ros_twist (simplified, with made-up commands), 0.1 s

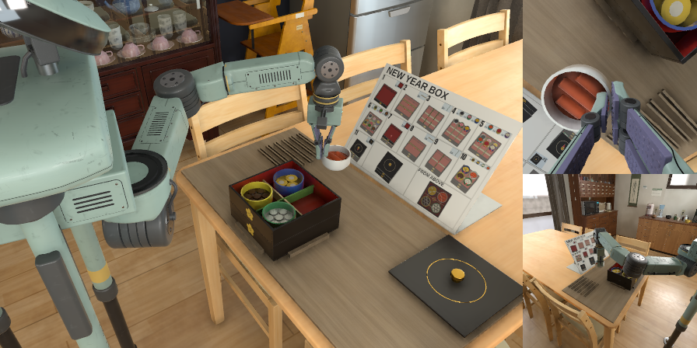R 720 246 829, 0 0 -100, -84 54 0, 3. Base. Camera 241 -670 1523, 25 76 -60, 94 -34 -3

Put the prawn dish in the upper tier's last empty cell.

twist: {linear: {x: -0.112, y: -0.111, z: 0.137}, angular: {x: 0.00, y: 0.00, z: 0.00}}
gripper: {position: 0.000}
cmd_vel: {linear: {x: 0.000, y: 0.000}, angular: {z: 0.00}}
